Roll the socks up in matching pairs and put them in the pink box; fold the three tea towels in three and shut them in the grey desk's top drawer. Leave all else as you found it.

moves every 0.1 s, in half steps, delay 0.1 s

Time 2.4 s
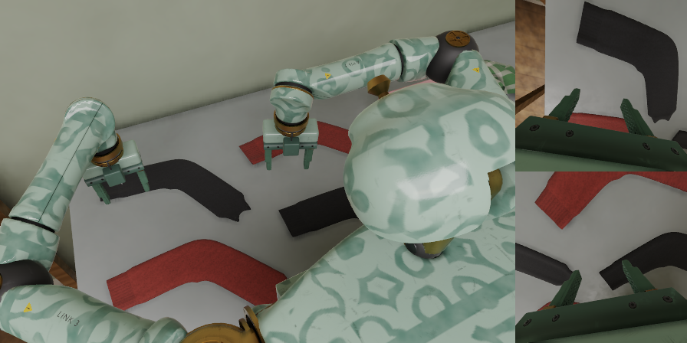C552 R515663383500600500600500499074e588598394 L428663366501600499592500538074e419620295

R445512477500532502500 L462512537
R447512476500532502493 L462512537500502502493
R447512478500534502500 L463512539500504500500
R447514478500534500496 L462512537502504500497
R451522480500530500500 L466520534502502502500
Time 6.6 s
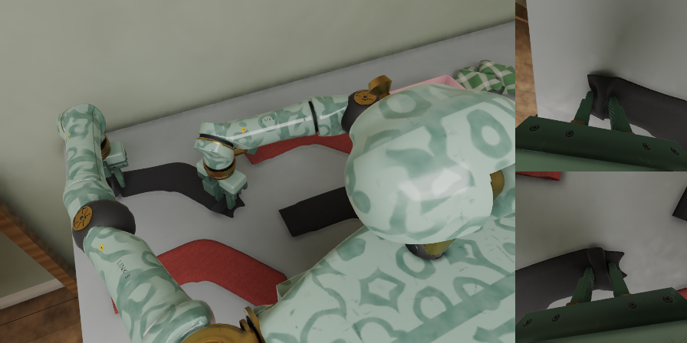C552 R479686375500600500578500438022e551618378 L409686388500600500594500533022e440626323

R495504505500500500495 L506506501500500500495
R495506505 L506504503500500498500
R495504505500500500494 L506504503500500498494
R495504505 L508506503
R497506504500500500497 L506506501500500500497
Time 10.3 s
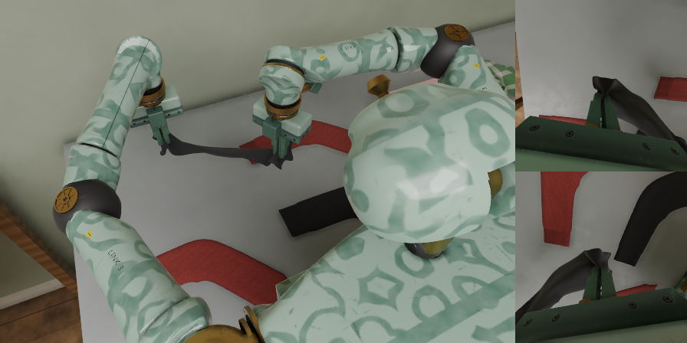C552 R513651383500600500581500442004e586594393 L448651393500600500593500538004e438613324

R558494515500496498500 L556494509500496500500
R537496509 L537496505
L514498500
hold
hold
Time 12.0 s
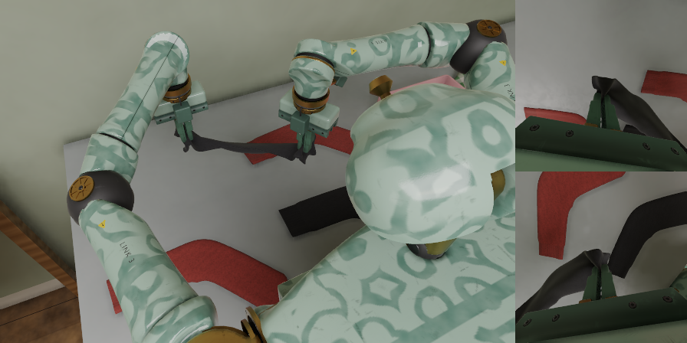C552 R526650385501600500583499444004e598593394 L461650395501600499592500540004e443612327

B470475500
B464470500
B459466500
B456464500
B455463500
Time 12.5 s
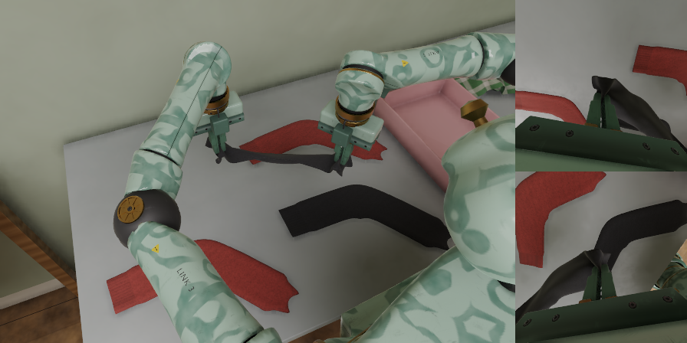C552 R547650376501600500583500444004e616593385 L482650385500600500592500540004e462612318

B456463500
B458465500
B463470500
B470475500
B477481500
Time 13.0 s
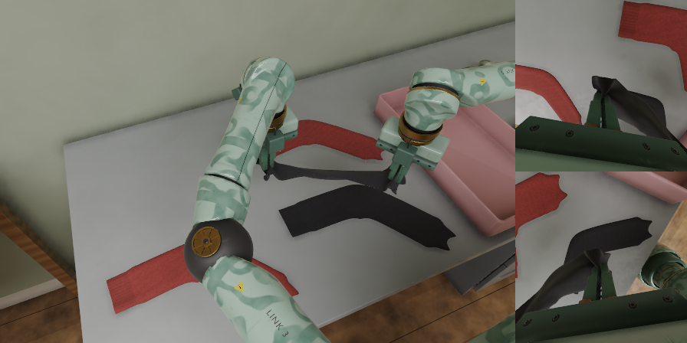C552 R574649363500600500583500444004e646593371 L508649372500600500592500540004e491612304

L498500500500498498500 B486488500
hold
L496500500
hold
hold
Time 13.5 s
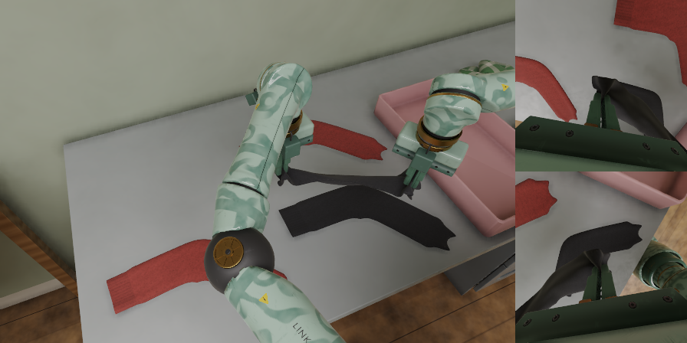C552 R577650362501600500583499444004e650593370 L512650371501600500591499541004e495612302

hold
hold
hold
R514502512 L514502512
R528506527 L527506525
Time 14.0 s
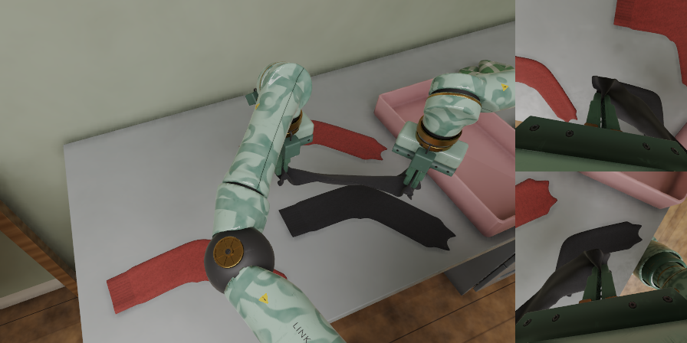C552 R578650362501600500583500444004e650593370 L512649371501600500591499541004e495612302

R535510536 L534510534
R533510536 L532510534
R530510534 L532508532
R532510534 L532508532502500502500
R533510536 L532508532
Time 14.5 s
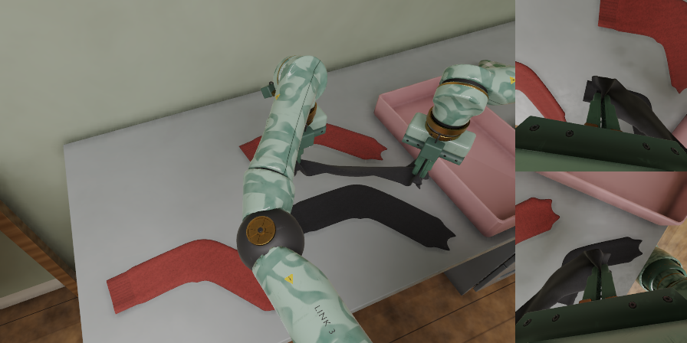C552 R586652371501600500583500444004e658594370 L521652379501600499591499541004e505612309

R533508536 L532508534
R532508534 L532508534
R532508534 L532508534
R532510534 L532508534
R530510531 L530510529502500502500
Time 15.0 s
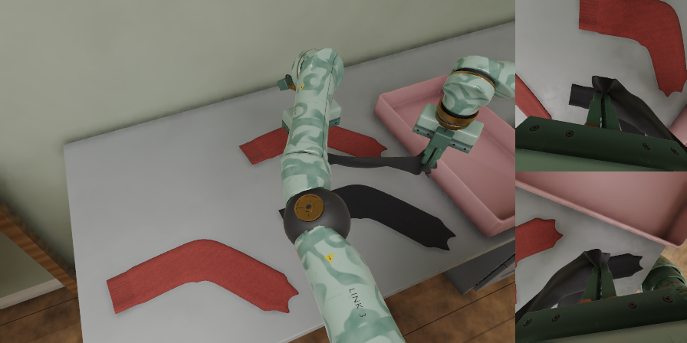C552 R595655381500600500583500444004e667596369 L530655389501600499591500541004e526608318

R520516516 L520516514
R506520499 L506522501
R497524490 L497526492500500500500
R496524486 L497524488
R500524480 L500524482
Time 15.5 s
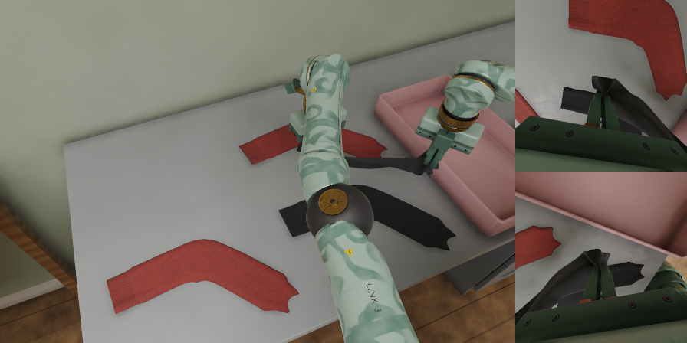C552 R597660383501600500583500444004e668598369 L532660390500600500591500540004e529610318

R499522472500500502500 L497522474
R496522468 L494524468
R496524468 L496524466e451538478
R496522468 L498522466
R498522468 L498522468
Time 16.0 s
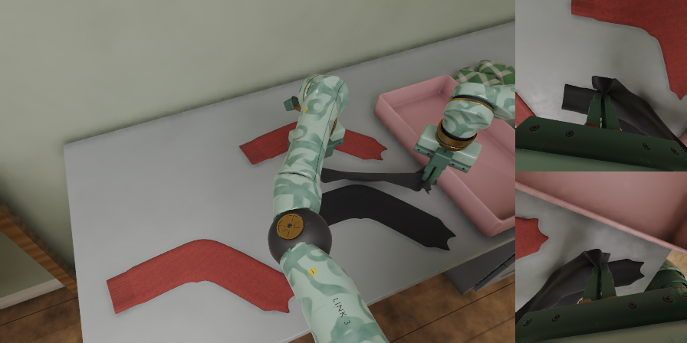C552 R596667375500600500583500444004e668602369 L531667383500600500591500540004e514621313

R496524468 L496524468
R496528470 L496528468
R496528470 L496528470
R498526468 L498528470
R498526468 L498526470
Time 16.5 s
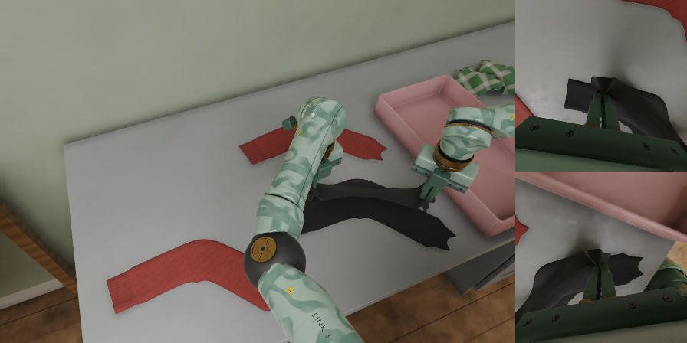C552 R595674367500600500583500444004e667606370 L530674375500600500591500540004e505627307

R496528470 L496528468
R496530470 L496528470
R496532468 L496532470
R498532468 L498532470
R498530470 L496530470
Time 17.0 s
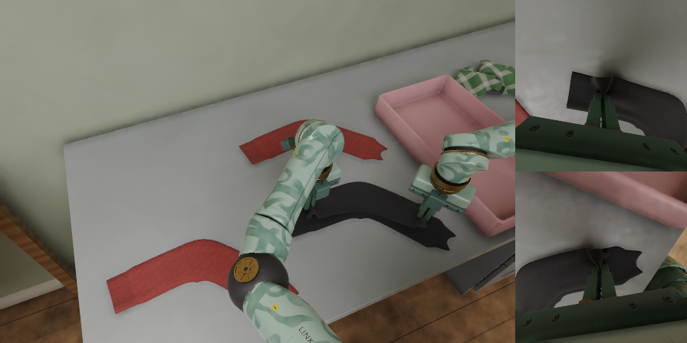C552 R594682359500600500582500443004e665611370 L529682367500600500591500540004e499633301

R498518482 L498518480
hold
hold
hold
hold
R504500498500500500510 L498500498500500500510
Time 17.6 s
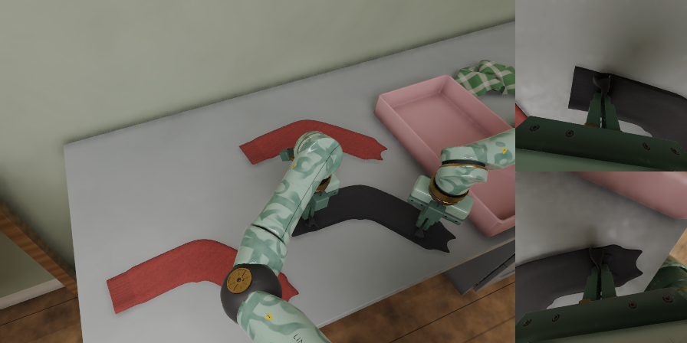C552 R594685357500600500582500443004e664613371 L529685365500600500591500540004e498635300

R507500495500500500513 L494500497500500500513
R509500493 L491500495
R507500493500500500508 L491498495500500500509
R507500493 L491498495
R507500493500500500508 L491498495500500500509
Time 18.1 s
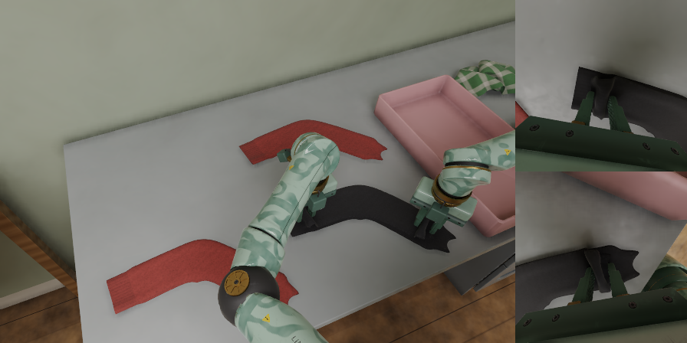C552 R596685356500600500582500443025e665613370 L527685364500600500591500540026e497635299

R509498493 L491500495
R509498495500500500509 L491500495500500500508
R507500495 L491500495
R507500495500500500508 L491500495500500500509
R507500493 L491500495
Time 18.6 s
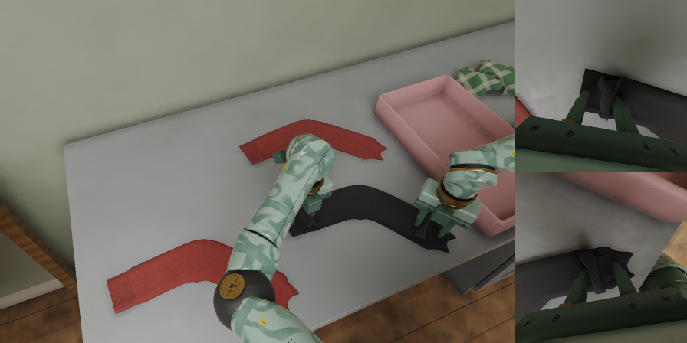C552 R598685355500600500582500443042e667613370 L525685363500600500591500540043e495635297

R507498493 L491496495
L493478495
L493460495
L494450497
L491450495
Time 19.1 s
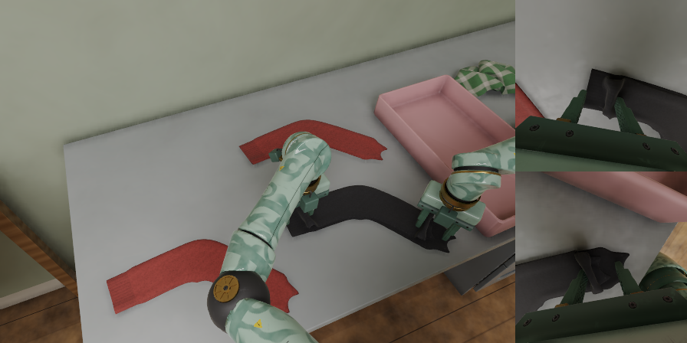C552 R599685354500600500582500443050e668613370 L523681362500600500591500540052e493632296

L494450497
L494452497
L496470499
L498488498
hold
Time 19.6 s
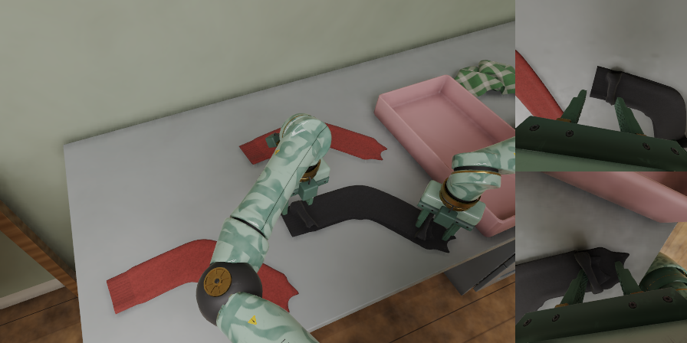C552 R599685354500600500582500443050e668613370 L521670362500600500591500540052e491625297

hold
R502502498502500502500
R502504498505500507500
R502506500505500507500
R500506500
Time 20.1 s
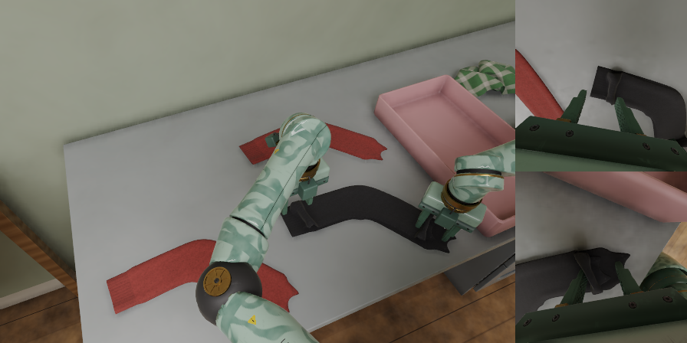C552 R599686354497600502582504443050e669614370 L521670361500600500591500540052e491625297

R500506500
R500506500
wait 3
R500504500
hold
hold
R498504500500500502494
hold
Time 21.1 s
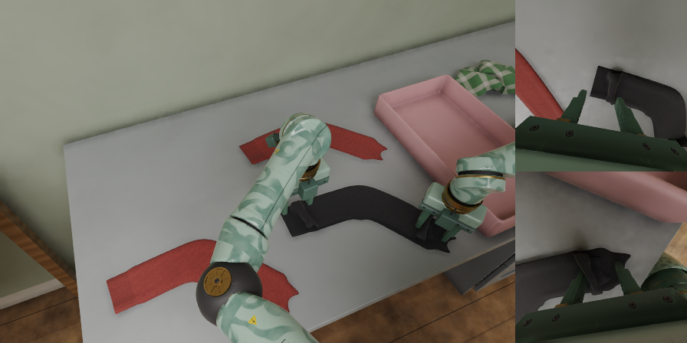C552 R599686354496600503582504443050e670614369 L521670361500600500591500540052e491625297

R496506502500500500495
R494504503
R495504505502500502494
R495504505
R496504502500500500495
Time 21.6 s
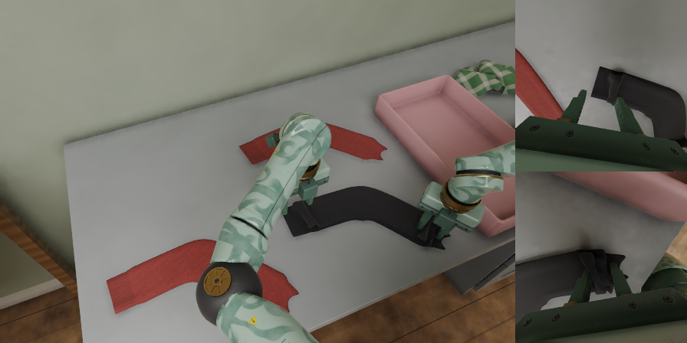C552 R598686354496600503582505444033e669614369 L521670361500600500591500540052e491625297

R496504502
R496504502500500500494
R495504505
R497504504500500500495
R497504504
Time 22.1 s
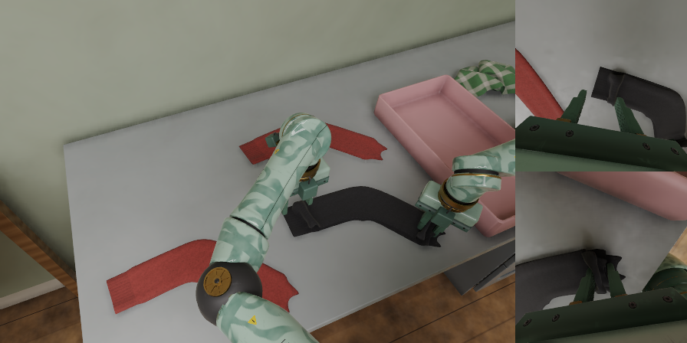C552 R597686355496600503582505444022e668614370 L521670361500600500591500540052e491625297

R496504502500500500494
R494506503
R496504502500500500496
R497504504
R497504504500500500492
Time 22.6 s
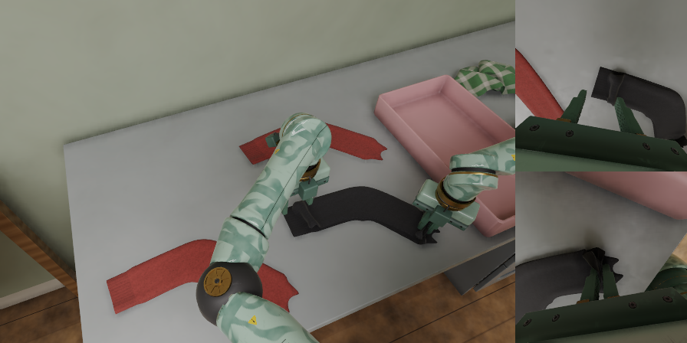C552 R596686356495600503582506444008e667614370 L521670361500600500591500540052e491625297

R494506503
hold
R498504500
hold
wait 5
R498492502497500494500
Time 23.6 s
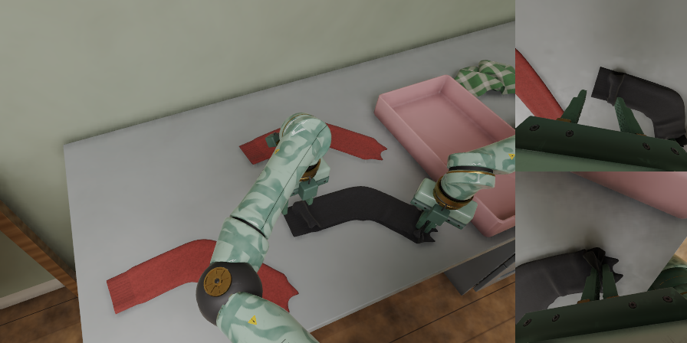C552 R595686357495600503582506443007e667614370 L521670361500600500591500540052e491625297

R497484504493500489500
R495478505490500485500
R494474503490500485500
R491476505488500481500
R487482508487500479500
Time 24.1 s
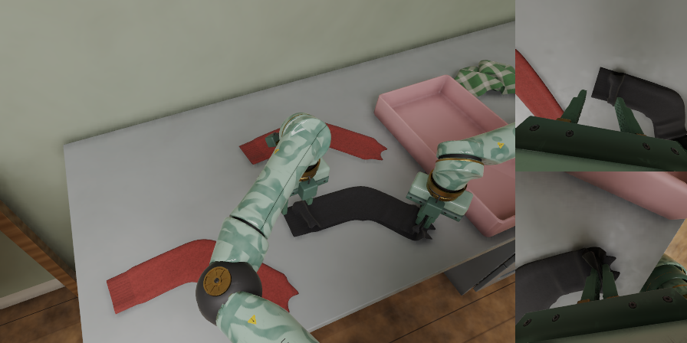C552 R594682358504600497582495443007e662611371 L521670361500600500591500540052e491625297

R485486510485500478500
R487486510485500478500
R487484510485500480500
R487484510487500479500
R485492510487500477500
